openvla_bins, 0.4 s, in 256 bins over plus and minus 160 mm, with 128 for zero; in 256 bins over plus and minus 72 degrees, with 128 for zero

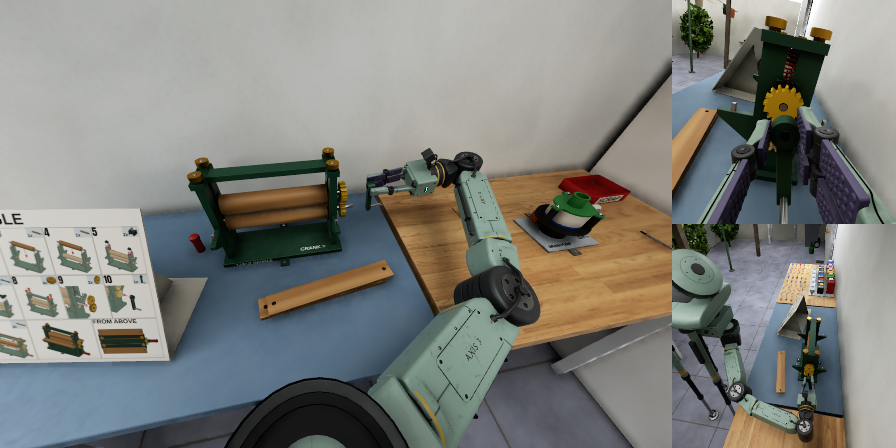R 102 -98 609, -98 19 -7, -20 -80 56, 23. Base. Camera 513, 0 -73 -68

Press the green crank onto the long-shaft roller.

122 157 153 110 125 132 0 128 128 128
